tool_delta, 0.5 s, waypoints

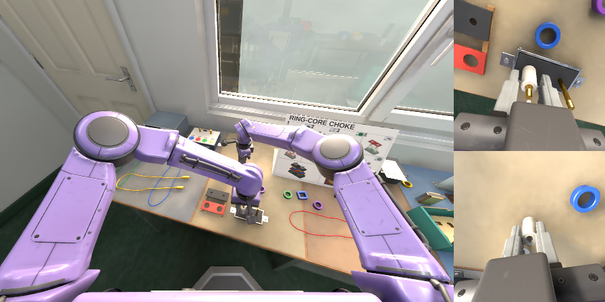R 75 600 482, 0 100 0, 14 -1 -99, 21. L 64 583 240, 0 100 0, 99 0 -13, 31. Base. Head 0 47. Camera 1391, 0 73 68, 100 0 0

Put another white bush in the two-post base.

R500500494500500500495 L503495471500500499499 E501500
